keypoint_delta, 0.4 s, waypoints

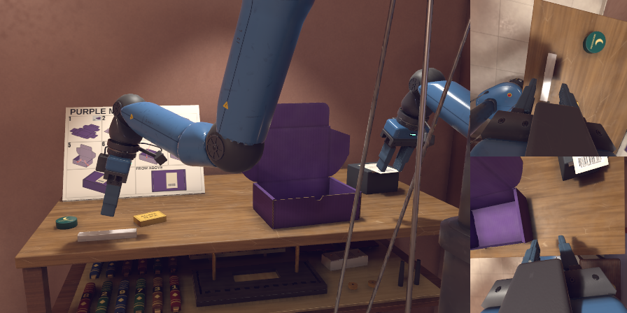R 393 238 1009, -16 91 37, 96 5 28, 39. L -286 303 885, -26 96 -5, -18 0 98, 48. Base. Camera 380, 0 21 98, 100 0 0

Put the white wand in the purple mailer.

R500500500 L496559501500501500499501500 B500500500
